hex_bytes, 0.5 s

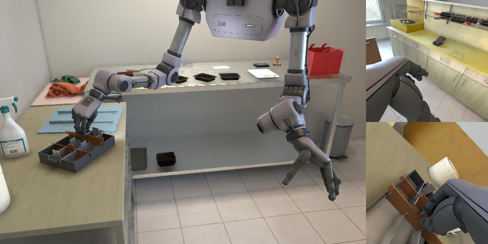R -386 517 1042, -31 95 -1, -35 -12 -93, 0, tips 14 41 124, 21 53 125, 5 53 125, -12 43 55, -28 40 51. L 334 491 651, -33 77 -55, -90 -7 44, 96, tips 15 12 123, 26 -105 124, 5 -106 125, -16 -106 122, -40 -102 103. Base. Camera 595, 0 42 91, 100 0 0

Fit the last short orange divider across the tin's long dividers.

8327F08947FE7DA7FCFFF800800800800800800800800800800800800800800800800800800800800800000800800800800800800800800800800800800800800800800800800
